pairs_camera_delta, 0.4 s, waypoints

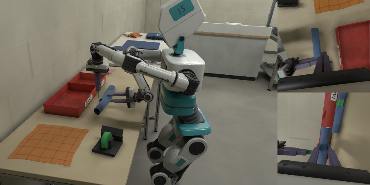R -192 36 1552, -98 2 18, 9 91 40, 31. L -253 -24 1472, -4 91 41, -98 -12 16, 2. Base. Camera 770, 5 -91 -42

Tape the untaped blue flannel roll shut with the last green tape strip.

R: position x=+0 y=+0 z=+0 rotation rx=-0.2 ry=-0.1 rz=+0.2 grip=-6 | L: position x=-2 y=+3 z=+10 rotation rx=+0.3 ry=+1.2 rz=+0.8 grip=+2 | base forward=+0 left=+0 turn_left=+0.0
